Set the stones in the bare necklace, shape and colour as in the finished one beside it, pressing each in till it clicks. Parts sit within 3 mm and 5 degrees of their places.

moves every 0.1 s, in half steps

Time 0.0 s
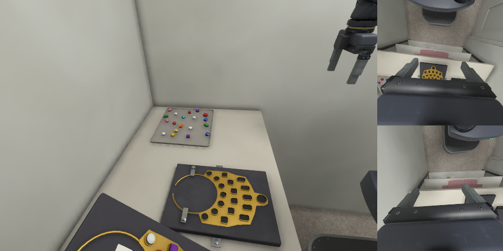C534 R620560398500600500488500401110e695524389 L597549316500600500488500401110e644524263

R502498499 L502498499
B501499503
B502496511
B505492523
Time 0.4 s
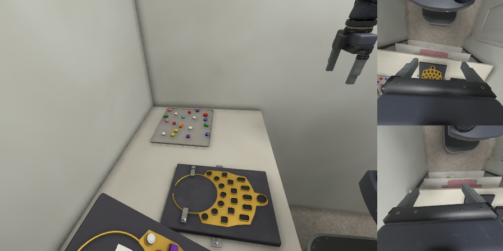C534 R618560397500600500490500400110e693524390 L597549315500600500490500400110e644524263

R502500499 L502500499 B508489534
B510486544
B512482553
B514480560
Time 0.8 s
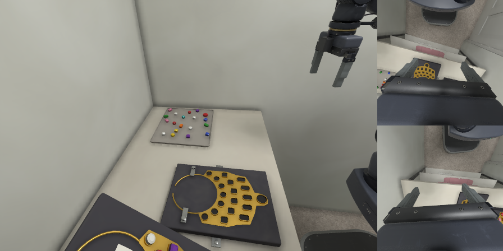C534 R602560393500600500504500400110e680524396 L593549308500600500504500400110e648524264

B516478567
B518476574
B519475578
B519474580
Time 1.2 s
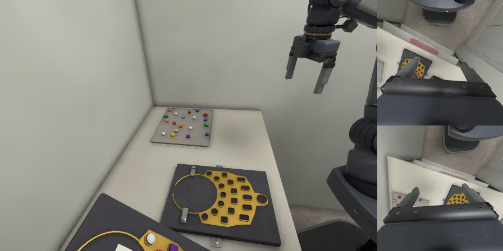C534 R580560382500600500527500404110e655524402 L590549298500600500526500404110e652524266

B519474579
B518475575
B518476574
B517478569
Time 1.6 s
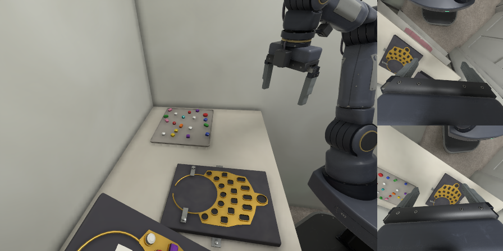C534 R559560367500600500548500412110e628524403 L588549286500600500548500412110e657524270

B515480562
B513482556
B511485546
B508488537
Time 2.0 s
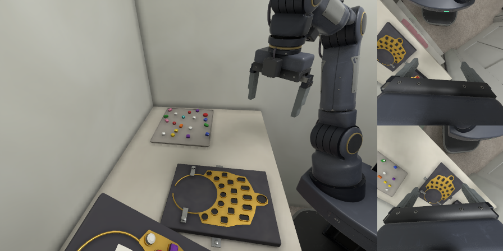C534 R548560353500600500561500421110e609524399 L589549278500600500561500421110e660524273

B506491526
B503495514
hold
hold
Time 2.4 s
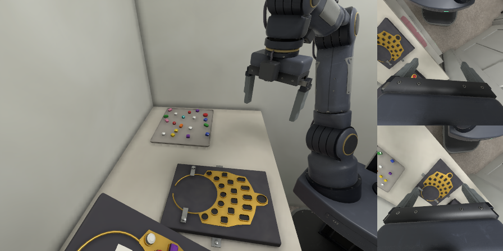C534 R546560350500600500564500423110e603524398 L589549276500600500564500423110e660524274

hold
hold
hold
R502492501e500494500 L502492501e500494500
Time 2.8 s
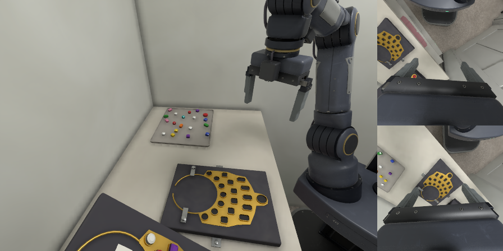C534 R546560350500600500564500423110e603524398 L589549276500600500564500423110e660524274

R504480502e500482500 L504480502e500482500
R504466502e500468500 L504466502e500466500
R504454500e498460499 L504454502e500460500
R503444499e496456498 L503444499e496454514
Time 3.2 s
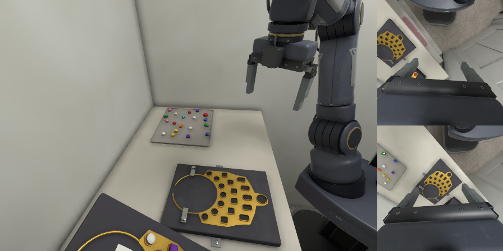C534 R546552350500600500564500423110e603518398 L590541276500600500564500423110e660518274

R502446501e496456498 L503448499e498454516
R502454501e500458500 L504454502e500456504
R504460502e502458501 L504458502e500460496
R502458501e502458501 L503458499e500458494
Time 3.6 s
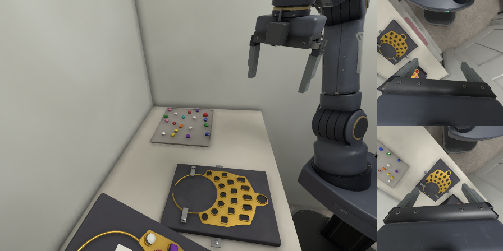C534 R546542350500600500564500423110e603509397 L590531276500600500564500423110e660508275

R502456501e500458500 L502458501e500458500
R503456499e500458500 L502456501e500458504
R504458500e500458500 L504458502e501458498
R504456502e500458500 L504456502e501458498
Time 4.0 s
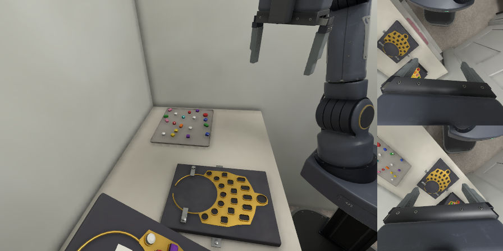C534 R546533350500600500564500423110e603500397 L589522276500600500563500423110e660499275

R504458502e502456501 L504458500e501458492
R502468501e504458500 L504468502e503460488
R503480499e504470500 L503482499e505472493
L502492501
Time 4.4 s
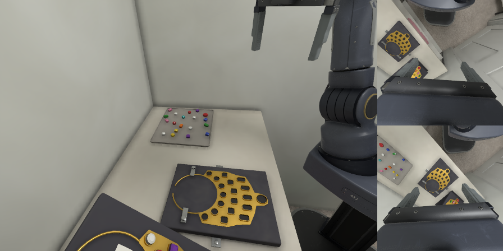C534 R546527349500600500564500423110e603491397 L589516276500600500564500423110e660491274

R504498502
hold
hold
hold
R496508514
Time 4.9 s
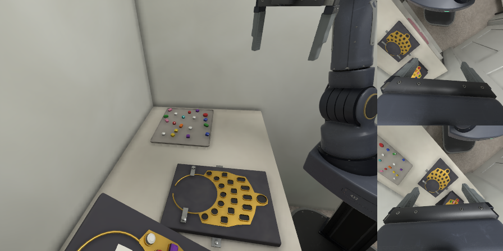C534 R546527350500600500564500423110e604491398 L589516276500600500564500423110e660491274

R488520530500502500500
R478532547499510502500
R472542562499518502500
R467550575499522502500
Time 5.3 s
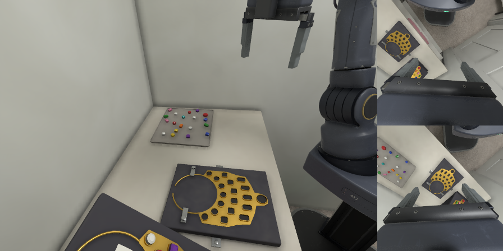C534 R541534359500600499558500419110e607491398 L589516276500600500564500423110e660491274

R462556582498526504500
R459558583498528504500
R460560581498526504500
R461560579498526504500
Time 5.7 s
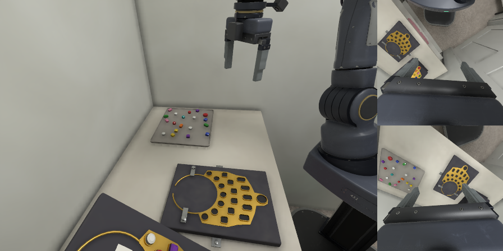C534 R532547376498600498542499409110e609490397 L589516276500600500564500423110e660491274

R461560583500526504500
R462558582500526504500
R460558581500526504500
R460558581500526504500
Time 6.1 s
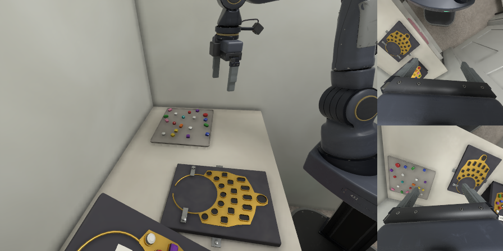C534 R522561394495600498522499403110e603490395 L589516276500600500564500423110e660491274

R460556581500526504500
R460558581500526504500
R458560584501528503500
R460556581501526503500
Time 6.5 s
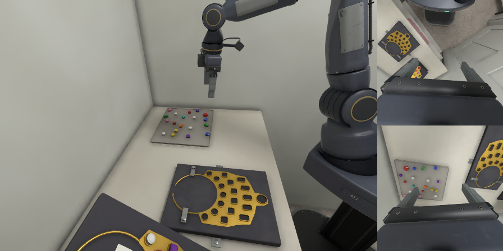C534 R513574412493600499503500400110e590493394 L589516276500600500564500423110e660491274

R459554583500526504500
R463544573500522504500
R470534561501518503500
R479522545501512503500
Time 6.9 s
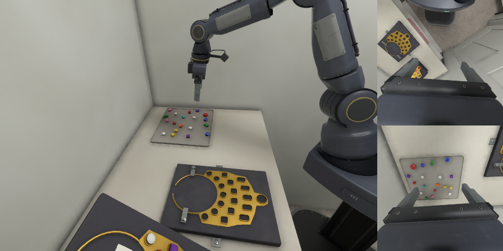C534 R505584428491600501486500401110e576499395 L589516277500600500564500423110e660491274

R488510530501506503500
R496502516
hold
hold
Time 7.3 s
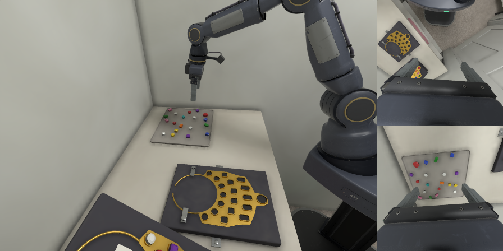C534 R503586433490600502483500401110e573501396 L589516276500600500564500423110e660491274

hold
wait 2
R503496497
R505494498
hold
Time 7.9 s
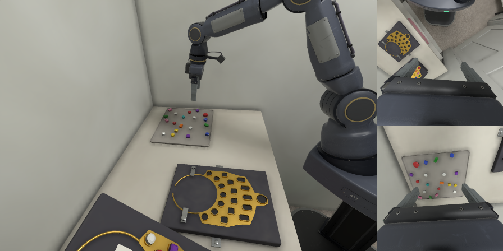C534 R503585432490600502483500401110e574501396 L589516277500600500564500423110e660491274

hold
hold
R499516497500500500460
R495534496499500497460
R492556494500502496460
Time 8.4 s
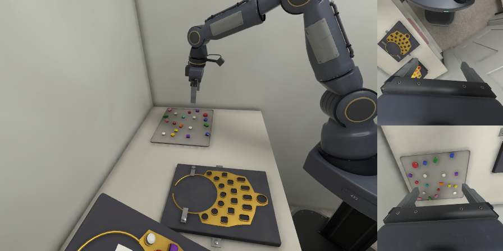C534 R502589432491600501483500401110e572502396 L589516276500600500564500423110e660491274

R488570493500502496500
R485586489499502493460
R484592491499502493460
R484584491499502493460
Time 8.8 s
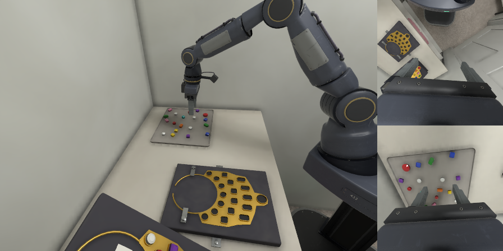C534 R498607430496600501482500402056e561510397 L589516277500600500564500423110e660491274

R488570493499502493473
R492548494
R495532496
R499512497500500500500
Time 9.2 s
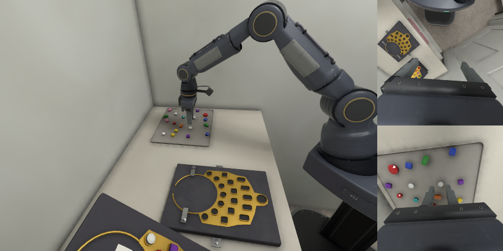C534 R496619429500600500481500402029e554517398 L589516277500600500564500423110e661491274

hold
hold
R502498501
R502500501
R502514501
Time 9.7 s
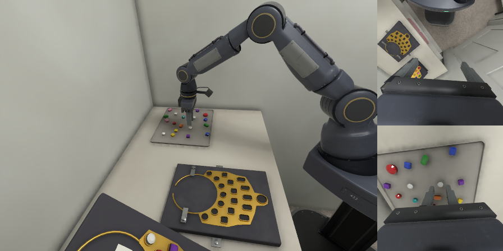C534 R496620429500600500481500402029e553518398 L589516277500600500564500423110e661491274

R500528500
R501528498
R503522499
R503512499
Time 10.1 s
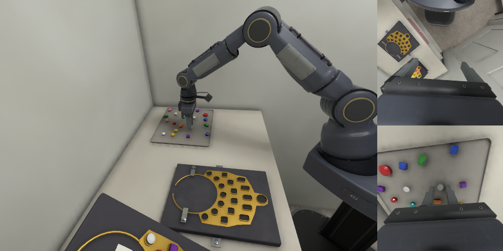C534 R495626429500600500481500402029e551521399 L589516277500600500564500423110e660491274

R503506499
R503502499
hold
R502498501500500500471
hold
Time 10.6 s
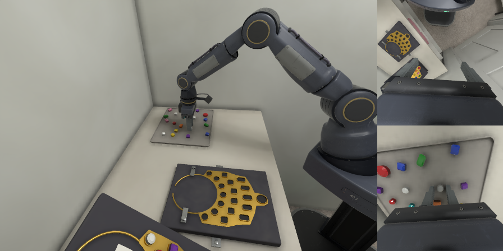C534 R495627429500600500481500402029e551521399 L589516277500600500564500423110e661491274

hold
hold
hold
hold
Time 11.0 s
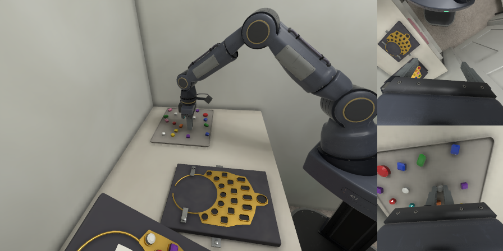C534 R495627429500600500481500402015e551521399 L589516277500600500564500423110e661491274

hold
hold
R503484499
R504470495
R507458479
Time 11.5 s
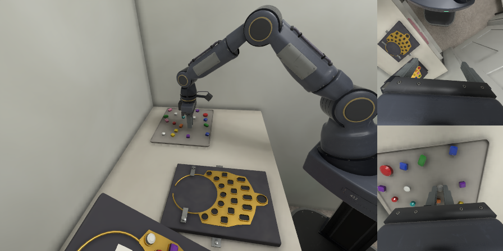C534 R496623428500600500481500402015e552520399 L589516277500600500564500423110e661491274

R511450459
R518454432
R523462410500498500500
R523472399
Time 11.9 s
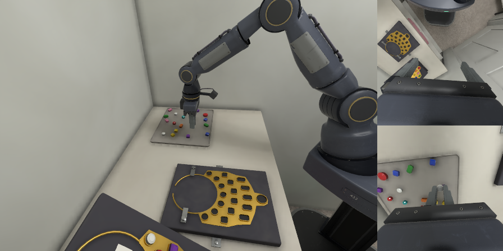C534 R499614412500600500482500402015e558510392 L589516276500600500564500423110e661491274

R522478394
R523486393
R524490395
R524494395500498500500
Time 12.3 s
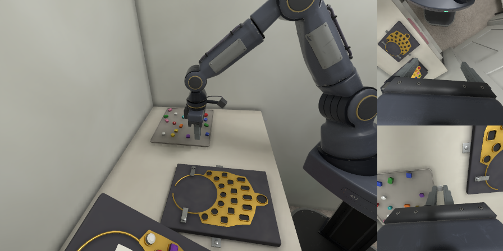C534 R504612389500600500482500402015e564504385 L589516276500600500564500423110e660491274

R524496395
R524500395
R522506394
R521512409
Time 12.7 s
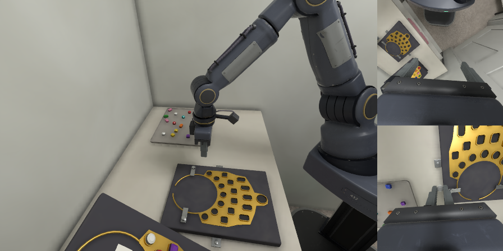C534 R508613367500600500483500402015e566502378 L589516276500600500564500423110e660491274

R518516425
R513516447
R509514469
R505508487
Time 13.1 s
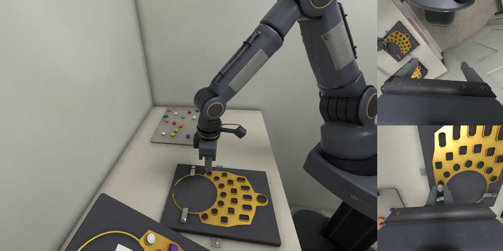C534 R510617357500600500482500402015e564502373 L589516276500600500564500423110e660491274

hold
R503498499500498500500
hold
R500500500
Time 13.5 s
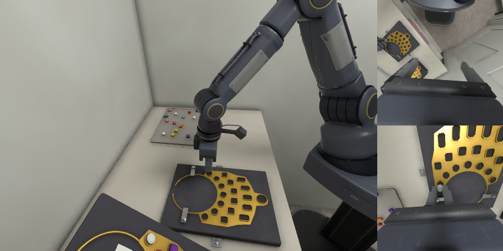C534 R510617356500600500483500401015e564503373 L589516276500600500564500423110e660491274

R502512501
R503522499
R503524499
R502518501
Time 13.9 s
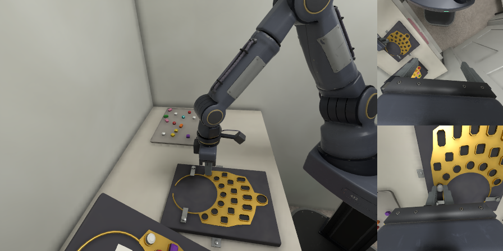C534 R510621356500600500483500401015e561504372 L589516276500600500564500423110e660491274

R504514502
R503514499
R502518501499500502500
R502526501
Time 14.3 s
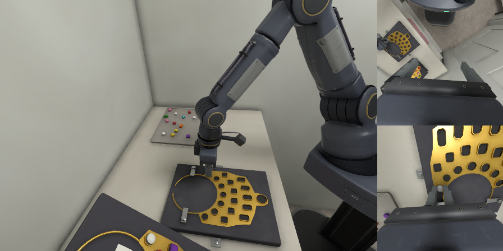C534 R510623356499600500483499401016e560505371 L590516276500600500564500423110e660490274

R502524501
hold
hold
R502510501
R502500501
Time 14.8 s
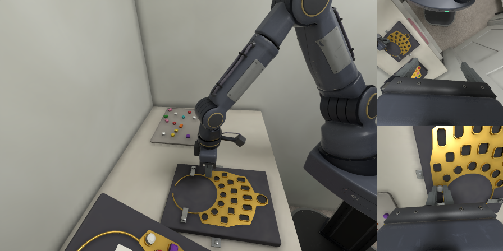C534 R510623356500600500483500401015e560506371 L590516276500600500564500423110e660491274

R502496501
R502494501
hold
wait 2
R502496501
